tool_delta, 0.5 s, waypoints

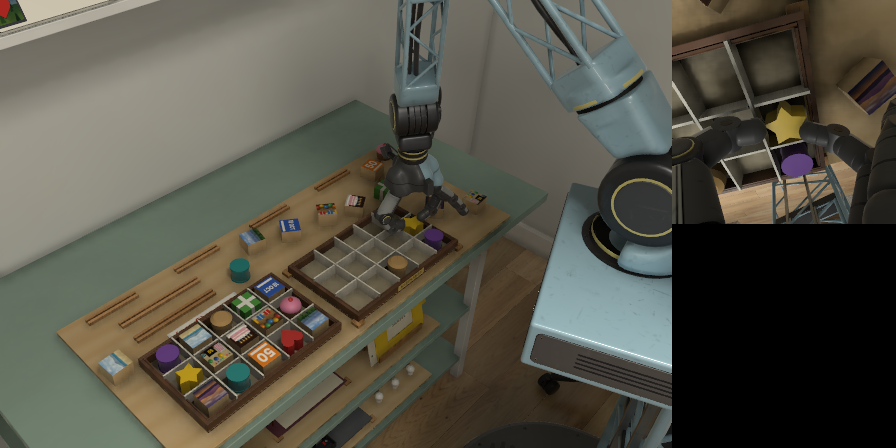R 178 944 1168, 7 100 4, 87 -8 49, 32, tips 0 -30 158, 30 114 166, 0 26 160, -30 115 165. Base. Camera 987, 1 63 78, 100 -2 0

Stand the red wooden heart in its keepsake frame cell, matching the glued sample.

R499500501500500500508t500497500i500505496m500505500r500504497 B500500500
